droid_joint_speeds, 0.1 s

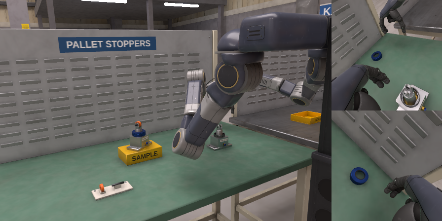R joints 39 64 -60 67 49 -68 6, 657 -261 122, -1 0 -100, 98 18 -1, 80, tips 15 -1 125, 24 94 125, 6 94 125, -10 40 66, -21 39 59. L joints 15 40 -41 102 40 -90 17, 473 -7 156, -15 -23 -96, -85 53 0, 75, tips 15 -2 125, 24 -92 126, 7 -92 126, -10 -40 66, -21 -39 60. Torso joints 630. Base. Camera -445 729 455, 86 -47 -22, -48 -87 -4

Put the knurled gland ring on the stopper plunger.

[-0.57, 0.10, 0.02, -0.67, -0.06, 0.33, 0.06, 0.17, 0.000, 0.000, 0.000, 0.000, 0.000, 0.000, 0.000, 0.000, 0.000, 0.000, 0.000, 0.000, 0.000, 0.000, 0.000, 0.53, -0.59, 0.43, 0.16, 0.43, 0.14, 0.05, 0.09, 0.000, 0.000, 0.000, 0.000, 0.000, 0.000, 0.000, 0.000, 0.000, 0.000, 0.000, 0.000, 0.000, 0.000, 0.000, -0.003, 0.000, 0.000, 0.00]
